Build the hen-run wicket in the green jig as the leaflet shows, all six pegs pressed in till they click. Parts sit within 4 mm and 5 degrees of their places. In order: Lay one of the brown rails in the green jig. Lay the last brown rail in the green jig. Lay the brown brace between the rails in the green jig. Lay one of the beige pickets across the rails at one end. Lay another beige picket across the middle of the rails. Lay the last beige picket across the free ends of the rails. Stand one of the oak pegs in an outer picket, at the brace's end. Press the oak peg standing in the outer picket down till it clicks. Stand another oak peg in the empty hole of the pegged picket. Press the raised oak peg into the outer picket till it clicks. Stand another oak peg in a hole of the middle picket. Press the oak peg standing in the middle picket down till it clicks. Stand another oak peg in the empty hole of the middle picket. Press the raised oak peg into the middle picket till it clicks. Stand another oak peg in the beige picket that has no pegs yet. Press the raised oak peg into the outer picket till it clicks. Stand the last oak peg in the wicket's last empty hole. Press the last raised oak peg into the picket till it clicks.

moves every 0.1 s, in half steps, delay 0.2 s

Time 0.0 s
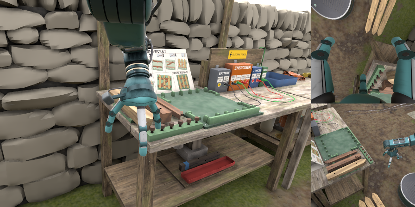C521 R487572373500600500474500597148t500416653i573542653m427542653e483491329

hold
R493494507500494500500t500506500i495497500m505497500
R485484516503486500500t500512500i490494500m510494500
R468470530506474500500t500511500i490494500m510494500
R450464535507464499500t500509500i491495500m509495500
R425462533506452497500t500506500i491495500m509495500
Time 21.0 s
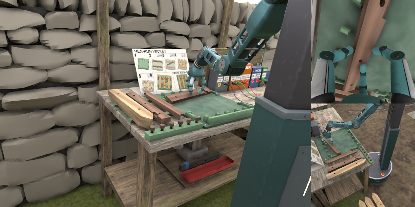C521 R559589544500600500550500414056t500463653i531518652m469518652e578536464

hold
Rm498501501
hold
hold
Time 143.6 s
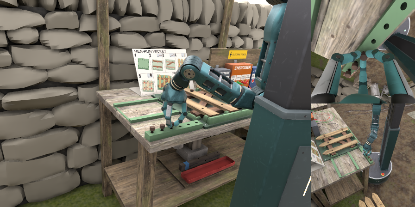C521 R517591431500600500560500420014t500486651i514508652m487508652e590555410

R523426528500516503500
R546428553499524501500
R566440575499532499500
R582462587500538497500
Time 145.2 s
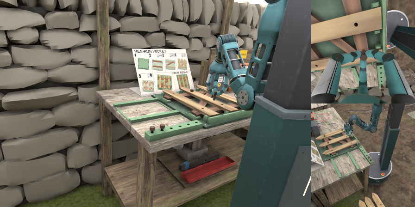C521 R572571483500600500481500402014t500486651i514508652m487508652e584555418

R534526526501512499500
R516516512
hold
hold
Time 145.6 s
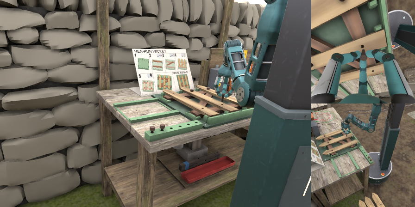C521 R587577494500600500465500406014t500486651i514508652m487508652e585554422

hold
hold
R501504501
R501508501t500508496i487492492
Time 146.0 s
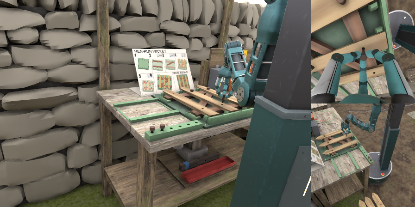C521 R588578495500600501464501407014t500486651i514508652m487508652e586554422

R501516501
R500522500
R500526500
R500524500
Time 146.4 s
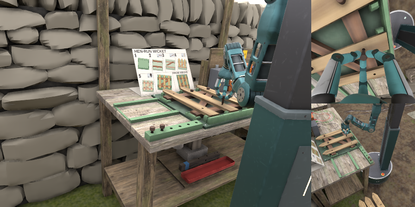C521 R588580495500600501464501407014t500485651i514508652m487508652e586554421

R500522500
R499522499t500506498i490494495m509495496
Rt500502499i497498499m503498499
R500508500t500499500i501500500m499500500
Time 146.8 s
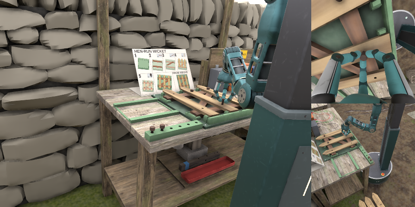C521 R588584495500600501464501407014t500485651i514508651m487508652e586554419

Rt500499500i501501500m499501500
Rt500498500i501501500m499501500
Rt500498500i502501500m498501500
Rt500498500i502501500
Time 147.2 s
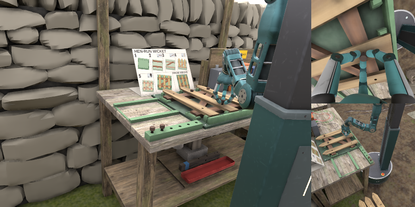C521 R588586495500600501464501407017t500484652i516509652m485509652e586555418

hold
Rt500498500m498501500
Rt500498500
Rt500498500
Ri501500501
Rt500499501
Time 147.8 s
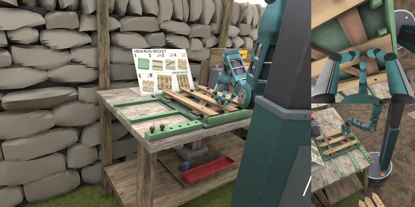C521 R588586495500600501464501407024t500480652i518510652m482510652e586555418

R500498500
R500488500m499500500
R500476500499500499500t500503500i497499500m502499500
R500474500t500506500i495497500m504498501
R500480500
R500490500t500501499i499499499m501499499
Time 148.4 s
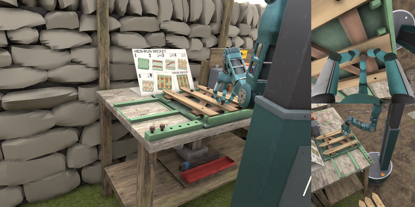C521 R588584495500600501464501407025t500479653i518511653m482510652e586554419

Rt500507497i491495496m509495496
Rt500501500i498499500m502499500
Rt500505498i493496497m507496497
Rt500499502i502501502m499501502
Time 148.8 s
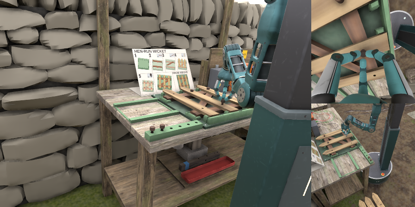C521 R588581495501600500464500407013t500485652i513508651m487508652e586554420

Rt500503501i498499501m502499501
hold
Rt500505500i497498500m504498500
Rt500505500i496498500m500500501
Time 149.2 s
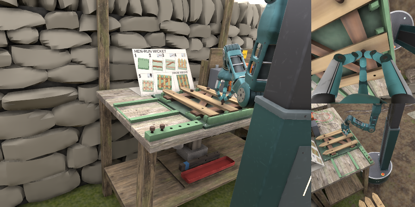C521 R588581495501600500464500407007t500488652i510506652m490506652e586554420

R500500500t500505500i496498500m500500499
Ri495497500m500500499
Rt500508495i489494493m512493493
R499510501t500504498i495497497m507496498
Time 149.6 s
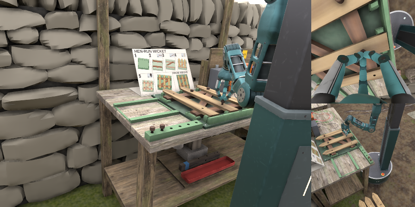C521 R588581495501600500464500407001t500493653i508505653m490506653e586554420

R499518501i495497497
R499526499499500501500
R499534499t500517490i480489486m520489486
R499542499t500529479i467481469m533481469
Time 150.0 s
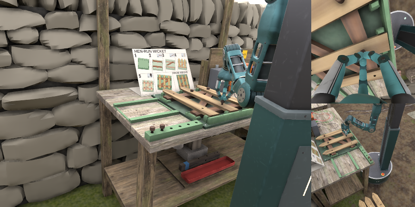C521 R588581495501600501464501407000t500493653i507504652m493504652e586554420

R497538500t500535471i460477456m539477457
R496530498t500533472i461478458
Rt500533473m538478459
Ri462478459
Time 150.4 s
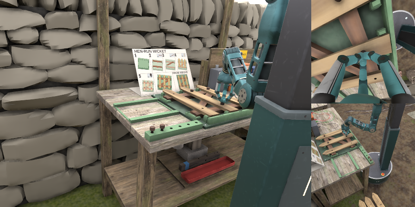C521 R588584495501600501464501407000t500496651i506503651m494503651e586554419

Rt500533474
R497524497t500532474i462478460m537478460
R496510496t500522484i472484474m528484474
R489494491496498501500t500500496i494497493m506497493
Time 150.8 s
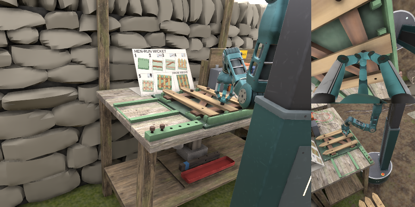C521 R588584495501600502464502407000t500495651i506503651m494503651e586554418

R463484474497490500500t500484501i512507501m488507501
R434476455500480500500t500483502i514508502m486508502
R411480435500472500500
R400486423500466500500m493504502
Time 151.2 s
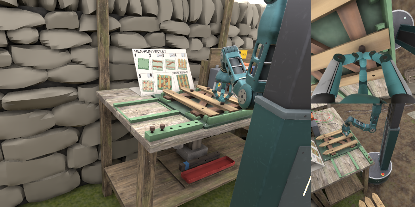C521 R585583493500600500466500406001t500490650i508504649m493504649e586555418

R396494419499464501500
R396498419499462501500
R396500419499462501500
R396500416499460501500
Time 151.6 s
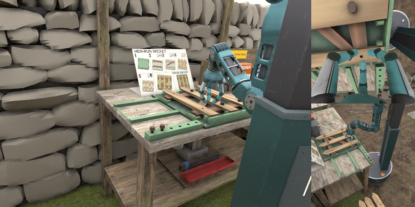C521 R565580479501600501488501401029t500477653i519511652m480511652e587555409

R398500412497460503500
R399500411497460503500
R401500409499460501500
R402502408499460501500
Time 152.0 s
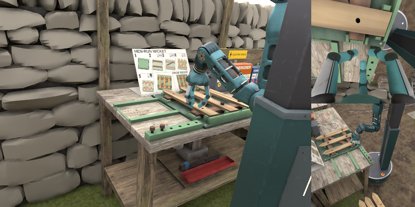C521 R542580459501600501519500402029t500477653i520511652m480512653e590555407

R402504405499462501500
R406506407497464503500
R417512416499468501500
R431516428499472501500
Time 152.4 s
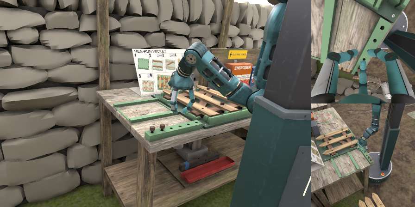C521 R522580441501600501545501411029t500477653i520511652m480512653e587555410

R451518447499480501500
R468514465499488501500
R484510482499494501500
hold
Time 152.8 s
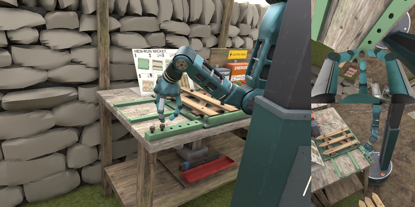C521 R510583427501600501560500420029t500477653i520511652m480512653e580555410

hold
hold
hold
R497506500
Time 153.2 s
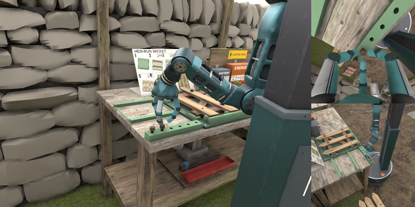C521 R508584426500600501561500421029t500477653i520511652m480512653e579555410

R496512498497500500500
R497522500
R499526501t500504500i498499500m503499500
R500526500t500509500i493496500m507496500
R500518500t500505500i497498500m504498500
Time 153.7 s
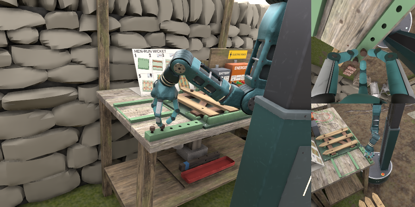C521 R508587426500600499561499421029t500477653i520511652m480512653e579555410

Rt500505498i494496497m506496497
Rt500503500i498499500m502499500
Rt500501500i499500500m501499500
Rt500505498i494497498m506496498
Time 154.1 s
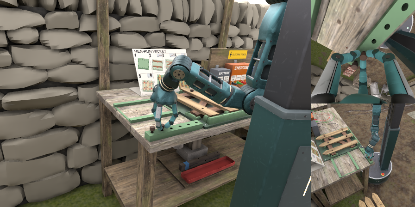C521 R508590426500600499561499421017t500483652i515509652m485509652e581555410

Rt500509495i489493493m512493493
Rt500510494i486492492m514492492
R500498500t500510495i487493493
R501484499m512493493
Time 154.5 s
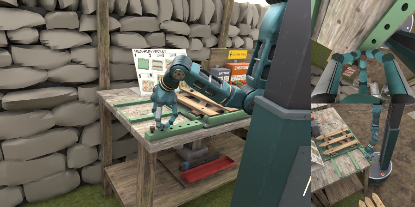C521 R508590426500600499561499421016t500485652i515508652m486508652e581555410

R501464501t500509496
R501440516500504500500
R500426535499510501500
R503428568499516501500
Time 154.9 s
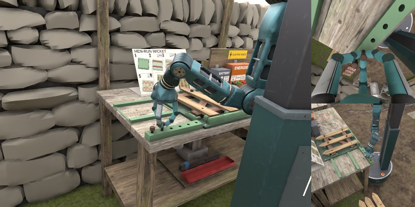C521 R508587426500600499561499421014t500485652i514508652m487508652e580555410

R507440597500518500500
R512462617501520499500
R514482622501520499500
R517496625503520497500
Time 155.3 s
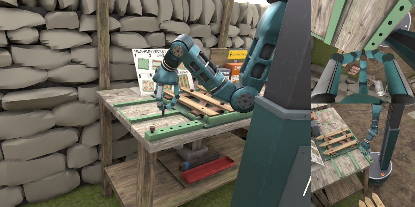C521 R509573438499600499554499416014t500485652i514508652m487508652e571554413

R518498627501520499500
R521500627501520499500
R521500627503520500500
R523500626503518500500
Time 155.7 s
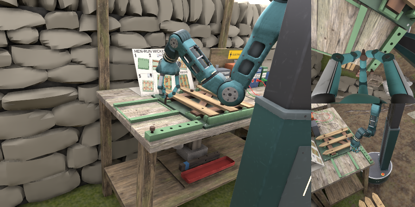C521 R512571464500600499541499409014t500485652i514508652m487508652e566552422

R524500624503518500500
R527502624501518499500
R527502624503516500500
R530506624501516501500
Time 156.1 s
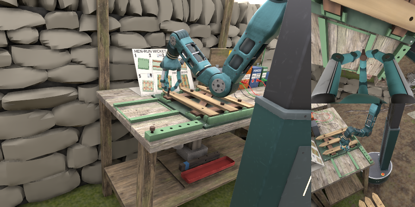C521 R517571490500600499528499404014t500485652i514508652m487508652e562548434

R531512620501516501500
R531520605503514500500
R526526585503510500500
R519528559501508501500
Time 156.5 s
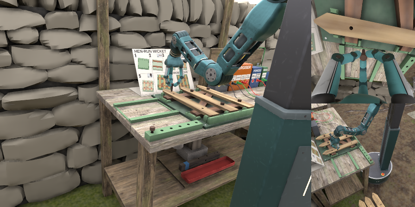C521 R523572515500600499517499401014t500485652i514508652m487508652e560541449

R510524537
R505514517
hold
hold
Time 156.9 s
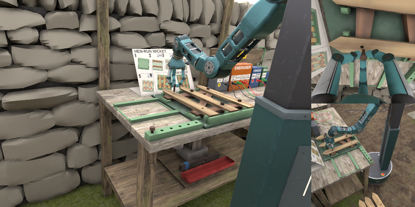C521 R528577528500600499511499401014t500485652i514508652m487508652e561537456

R499500499501502499500
hold
R499500499500500500500
hold
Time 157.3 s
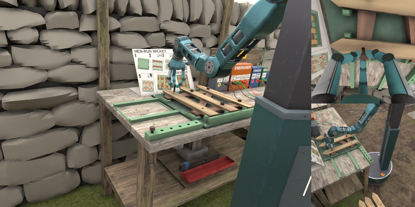C521 R528578529500600500511500401014t500485652i514508652m487508652e561537456

hold
R501504501
R501508501
R500516500
R500522500
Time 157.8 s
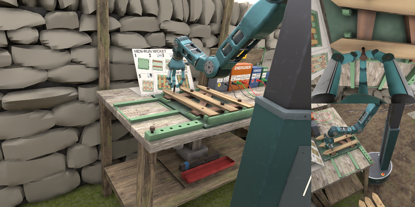C521 R528578529500600500511500401014t500485652i514508652m487508652e561537456

R500524500
R500524500
R500522500
R500520500t500507497i490494495m510495495
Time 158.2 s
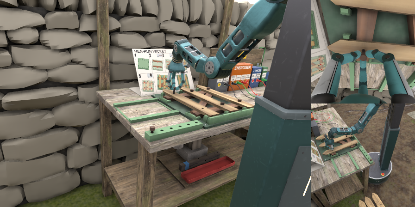C521 R528581529500600500511500401014t500485652i514508652m487508652e561537455

Rt500502499i497498499m503498499
Rt500499500i501500500m499500500
Rt500499500i501501500m499501500
Rt500498500i501501500m499501500
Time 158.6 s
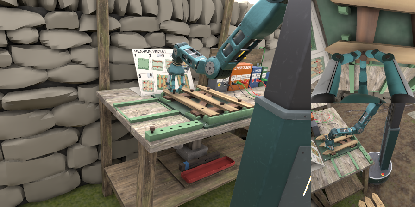C521 R528585529499600500511500401015t500485652i514508652m486508652e561538455

Rt500498500i502501500m498501500
Rt500497500i502501500m498501500
Rt500498500
Rt500498500
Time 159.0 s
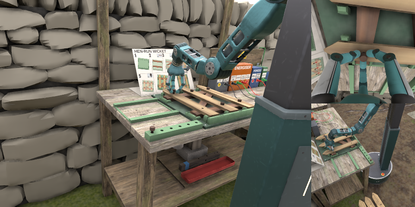C521 R528586530500600500511500401020t500483652i516509652m484509652e562538455

R500500500t500498500m499501500
hold
Ri501500500
hold
R500498500
R500486500
R500476500t500502500i499499500m501499500
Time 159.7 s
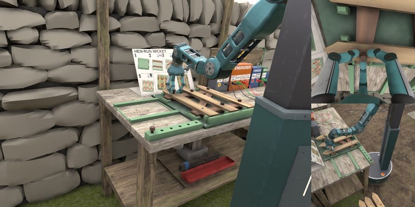C521 R528586529500600500511500401025t500479652i518511652m482510652e562538455

R500474500t500504500i497498500m503498500
R500480500
R500488500t500504500i497498500m504498500
Rt500499500i499500500m501500500
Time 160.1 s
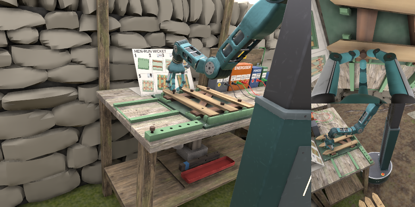C521 R528582529500600500511500401021t500482652i517510652m484509652e561538455

Rt500508496i489494494m511494494
Rt500501500i499499500m501499500
Rt500502502i499499502m501499502
Rt500500502i501501503m499501503
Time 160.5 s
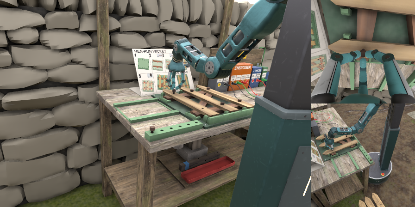C521 R528581529500600500511500401008t500487650i510506650m490506650e561537456

Rt500503501i498499501m502499501
Rt500505500i496498500m504498500
Rt500505500i496498500m504497500
Rt500505500i496497500m504497500
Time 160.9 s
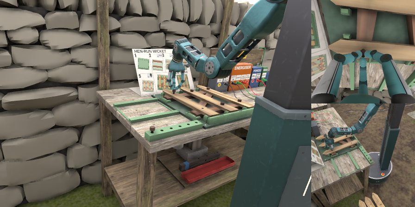C521 R528581529500600500511500401007t500488653i511506652m490506653e561537456

Rt500505500i495497500m505497500
Rt500503499i496498498m505497498
R500510500t500508496i490494494m511494494
R500518500t500505497i493496496m508496496
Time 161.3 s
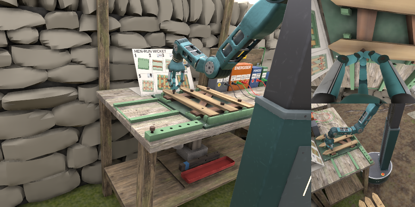C521 R528580529500600500511500401001t500493653i508505654m492505654e561537456

R501526499t500505498
R501534499
R504540499
R504540499t500518489i479488485m522487484
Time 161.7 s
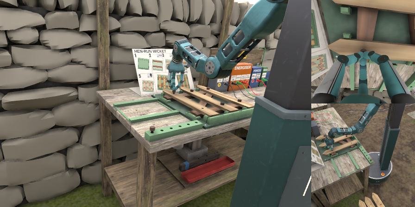C521 R528582529499600500511500401000t500493653i507504653m493504653e561537455

R504532499t500530479i465480468m536479467
Rt500536470i459477455m542476453
R504530499t500535471i461477456
Rm541476455
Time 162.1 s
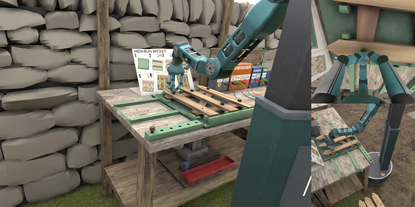C521 R527584529498600501511501401000t500494652i505503652m494503653e561538455

R507526499t500534473i461478458m540477457
R507512499t500523482i471483472m530482471
R505496493t500501495i494496492m507496492
R492486467499498496500t500484500i513507500m488507500
R473478432501496499500t500484502i515508502m486508501
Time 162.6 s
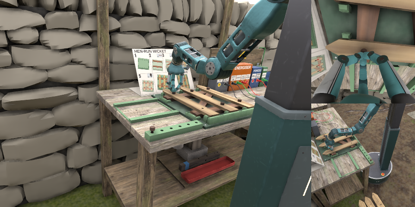C521 R527584529498600501511501401000t500495652i505503652m494503652e561538455

R462482399500494500500
R458488383499494499500
R457496382499494499500t500498500
R459500381499492499500
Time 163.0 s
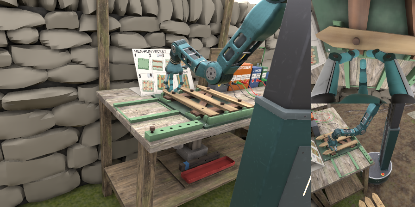C521 R523581517500600500513500401024t500479652i518510652m483510652e561542447

R461502381497492500500
R464500378499492501500
R466500377499490501500
R467500375499490499500
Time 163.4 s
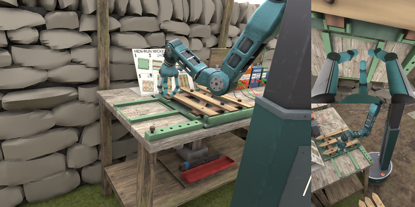C521 R515581493501600500518500402029t500477652i520511653m480511652e562548433

R469500377499490499500
R470500378497490500500
R473500378497490500500
R474500377499490501500
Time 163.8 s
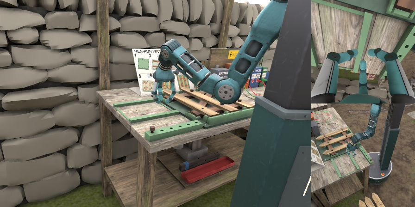C521 R508580467501600501525501403029t500477652i520512653m480511652e564551422

R476502376499488501500
R478506379497488500500
R481510393499490499500
R486514410499492499500
